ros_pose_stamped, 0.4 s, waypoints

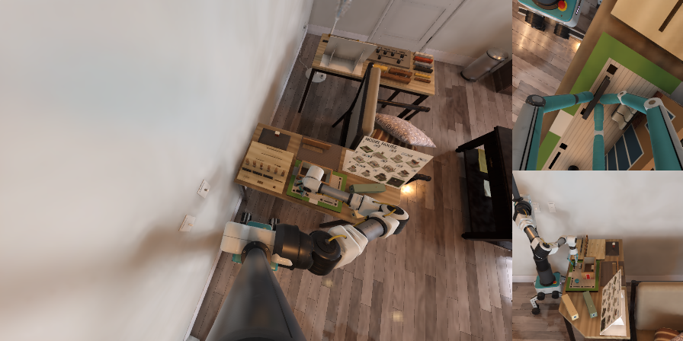R 382 -248 51, -6 -2 -100, 99 -13 -6, 10, tips 0 -14 199, 7 7 197, -8 7 197. Base. Camera 30 1 1212, 35 8 -93, 20 -98 -1
pose: {position: {x: 0.3819, y: -0.2479, z: 0.0510}, orientation: {x: -0.753, y: -0.658, z: 0.027, w: 0.013}}
gripper: {position: 0.0100}
thumb: {thumb_x: 0.0000, thumb_y: -0.0144, thumb_z: 0.1987}
index: {index_x: 0.0068, index_y: 0.0067, index_z: 0.1974}
middle: {middle_x: -0.0076, middle_y: 0.0067, middle_z: 0.1972}
base: {forward: 0.0000, left: 0.0000, turn_left: 0.000}

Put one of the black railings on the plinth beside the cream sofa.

pose: {position: {x: 0.3820, y: -0.2480, z: 0.0514}, orientation: {x: -0.753, y: -0.658, z: 0.027, w: 0.013}}
gripper: {position: 0.0197}
thumb: {thumb_x: 0.0000, thumb_y: -0.0163, thumb_z: 0.1992}
index: {index_x: 0.0129, index_y: 0.0081, index_z: 0.1989}
middle: {middle_x: -0.0140, middle_y: 0.0084, middle_z: 0.1994}
base: {forward: 0.0001, left: -0.0001, turn_left: 0.000}
